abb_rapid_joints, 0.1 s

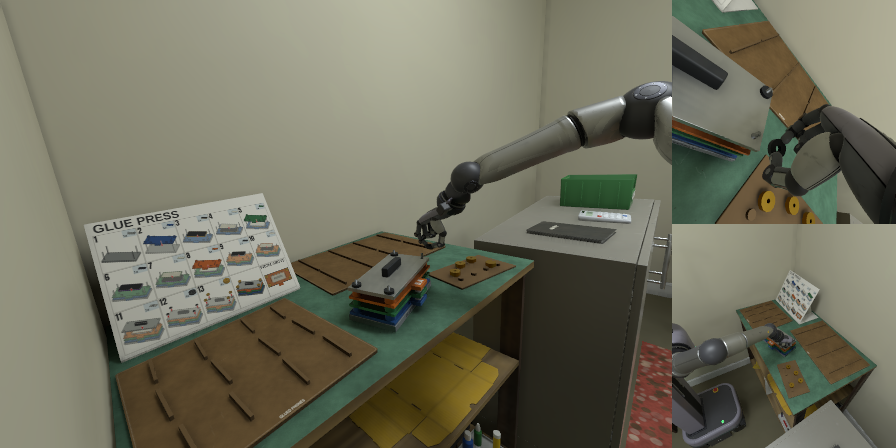R joints 139 37 30 94 -83 -40 53, 591 -197 104, -1 0 -100, 100 -8 -1, 7, tips 15 24 91, 15 52 92, 5 37 55, -8 35 49. Torso joints 628. Base. Camera 155 427 366, 77 -59 -24, -62 -78 -10
MoveAbsJ [138.8,36.8,30.1,94.4,-82.8,-39.7,53.1], vmax, fine, tool0;
g_MoveTo 7.5;
Set_thumb [14.8,24.2,90.6];
Set_index [14.8,52.1,91.6];
Set_middle [5.3,36.5,54.9];
Set_ring [-8.2,34.8,48.9];
Set_torso [627.7];
Set_base [0.0,0.0,0.0];

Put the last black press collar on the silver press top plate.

MoveAbsJ [136.9,35.2,33.5,92.3,-80.0,-39.8,48.6], vmax, fine, tool0;
g_MoveTo 0.0;
Set_thumb [14.8,28.4,88.9];
Set_index [15.5,48.3,89.9];
Set_middle [5.3,37.0,54.4];
Set_ring [-8.2,35.8,47.9];
Set_base [0.1,0.0,0.0];
